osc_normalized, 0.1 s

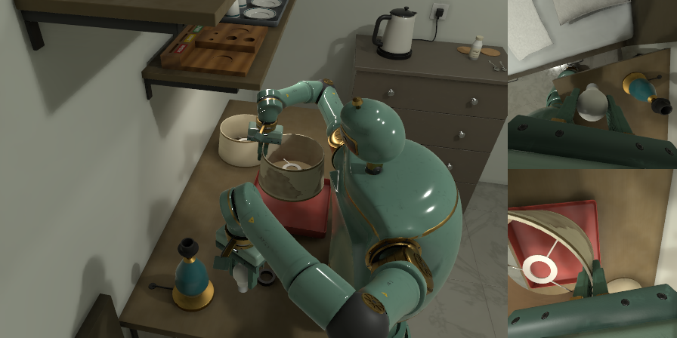R 339 -371 220, 8 -2 -100, 99 -14 8, 4. L 427 203 325, 0 0 -100, 72 -69 0, 43. Base. Camera 450 787 1083, -6 -78 -62, -100 6 1

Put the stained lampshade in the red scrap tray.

[-0.011, -0.025, -0.006, 0.000, -0.011, -0.053, 0.99, 0.000, 0.000, 0.000, 0.000, 0.000, 0.000, 0.35, 0.000, 0.000, 0.000]
